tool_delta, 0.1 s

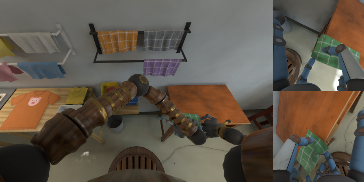R 508 839 282, -1 84 54, -33 50 -80, 48, tips 0 -34 179, 146 0 158, 0 34 179, -145 0 158. L 314 838 277, -1 85 52, 33 -49 81, 44, tips 0 32 179, 144 0 159, 0 -32 179, -142 0 162. Base. Head 0 54. Camera 861, 0 82 58, 100 0 0

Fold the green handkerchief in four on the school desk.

R501497485494502499501t500500500m500500500r499500499 L499502485502498500501t500500500i502500498m500500500r495500496
